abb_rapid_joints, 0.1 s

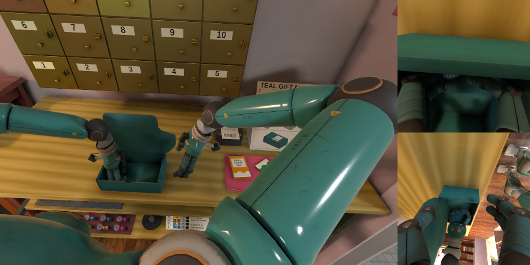R joints 117 77 -114 114 -65 37 35, 468 -173 136, 9 43 -90, -98 -10 -15, 86, tips 0 -52 145, 12 50 147, -12 51 147. L joints 95 42 -94 89 -90 57 68, 488 48 0, -3 -17 -99, 100 1 -3, 9, tips 0 12 126, 12 -14 126, -12 -13 130. Torso joints 435. Base. Camera 28 -230 651, 75 0 -66, 3 -100 4
T_ROB_R: MoveAbsJ [117.0,77.5,-113.9,113.7,-65.4,36.8,34.7], vmax, fine, tool0;
T_ROB_R: g_MoveTo 85.7;
T_ROB_R: Set_thumb [0.0,-52.2,145.5];
T_ROB_R: Set_index [11.5,50.3,146.8];
T_ROB_R: Set_middle [-11.5,50.9,146.5];
T_ROB_L: MoveAbsJ [95.5,41.6,-93.5,88.6,-90.1,57.3,67.5], vmax, fine, tool0;
T_ROB_L: g_MoveTo 8.6;
T_ROB_L: Set_thumb [0.0,12.4,126.4];
T_ROB_L: Set_index [11.5,-14.0,126.4];
T_ROB_L: Set_middle [-11.5,-12.7,129.7];
Set_torso [435.2];
Set_base [0.0,0.0,0.0];

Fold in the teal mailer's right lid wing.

T_ROB_R: MoveAbsJ [112.6,76.5,-109.1,105.1,-55.3,39.2,30.0], vmax, fine, tool0;
T_ROB_R: g_MoveTo 86.2;
T_ROB_R: Set_thumb [0.0,-52.6,145.4];
T_ROB_R: Set_index [11.5,51.0,146.9];
T_ROB_R: Set_middle [-11.5,51.4,146.9];
T_ROB_L: MoveAbsJ [94.8,41.3,-93.8,87.9,-90.3,56.7,66.8], vmax, fine, tool0;
T_ROB_L: g_MoveTo 10.5;
T_ROB_L: Set_thumb [0.0,13.5,128.4];
T_ROB_L: Set_index [11.5,-15.7,129.7];
T_ROB_L: Set_middle [-11.5,-12.8,129.6];
